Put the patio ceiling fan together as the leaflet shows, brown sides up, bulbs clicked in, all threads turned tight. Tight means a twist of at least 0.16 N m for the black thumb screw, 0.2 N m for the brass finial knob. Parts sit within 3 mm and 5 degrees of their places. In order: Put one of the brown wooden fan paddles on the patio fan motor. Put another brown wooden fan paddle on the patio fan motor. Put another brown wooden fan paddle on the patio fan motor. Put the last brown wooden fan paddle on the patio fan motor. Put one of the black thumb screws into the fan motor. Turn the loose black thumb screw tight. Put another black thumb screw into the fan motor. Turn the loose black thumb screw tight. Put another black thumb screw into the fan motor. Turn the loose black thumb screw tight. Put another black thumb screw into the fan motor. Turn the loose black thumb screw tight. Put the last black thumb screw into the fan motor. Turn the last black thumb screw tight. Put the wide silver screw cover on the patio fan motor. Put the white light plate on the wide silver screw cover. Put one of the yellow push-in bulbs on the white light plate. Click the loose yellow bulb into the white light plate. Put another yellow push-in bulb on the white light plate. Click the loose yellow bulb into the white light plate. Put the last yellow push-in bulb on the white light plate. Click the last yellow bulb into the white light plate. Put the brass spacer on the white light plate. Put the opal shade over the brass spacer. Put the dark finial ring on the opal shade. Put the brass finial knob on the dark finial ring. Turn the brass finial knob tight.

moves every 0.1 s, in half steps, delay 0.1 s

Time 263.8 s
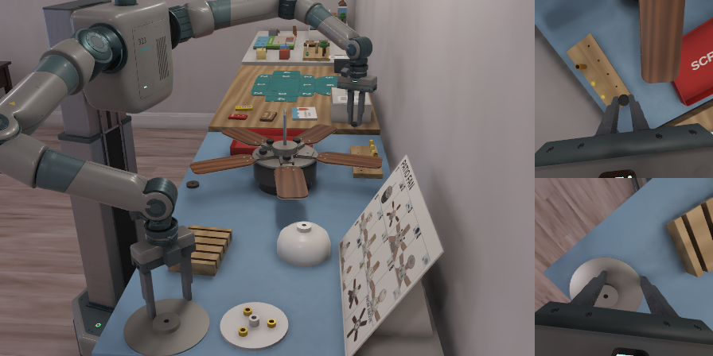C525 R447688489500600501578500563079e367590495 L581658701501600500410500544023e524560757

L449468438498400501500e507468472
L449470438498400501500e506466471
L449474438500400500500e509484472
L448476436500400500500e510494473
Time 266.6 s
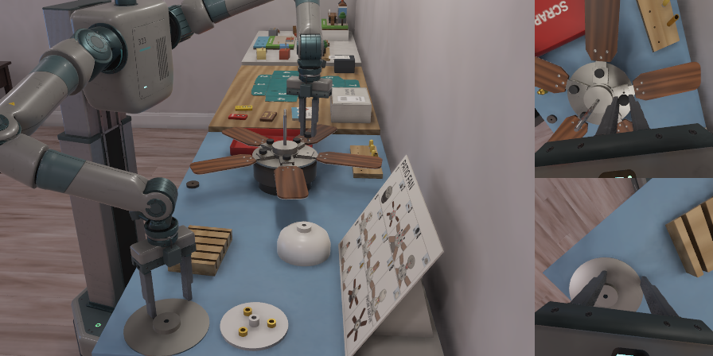C525 R447688489500600501578500563079e367590495 L535645639500600500594500465023e527535713

R499476503 L499518503500492500500
R500452500500502500500 L497534504502484499500
R500432487500516500500 L496540502502484499500
R501424473500532500500 L496538502500488500500
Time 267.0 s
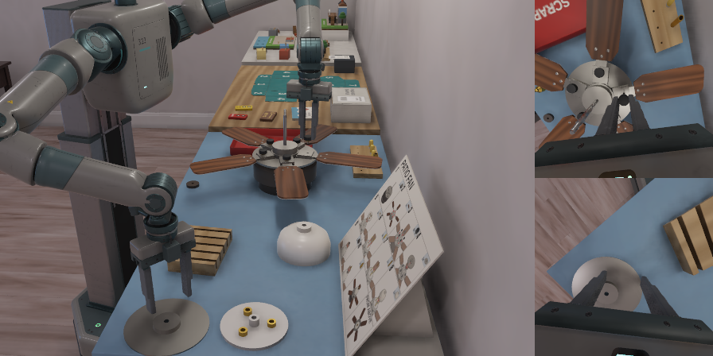C525 R447684489500600501578500562079e367589495 L534648639500600500595500470023e528536712

R499434465500540500500 L499534503
R500450467500540500500 L499532503
R500470476500528500500 L499530503
L499528503
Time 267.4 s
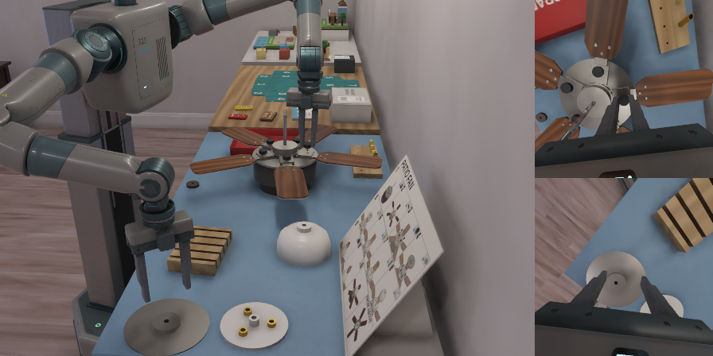C525 R447674484500600501589500545079e365586495 L534654639500600500596500474023e529539710

L499520503
L497510504500508500500
L496506502500546500500
L496506502500590500500
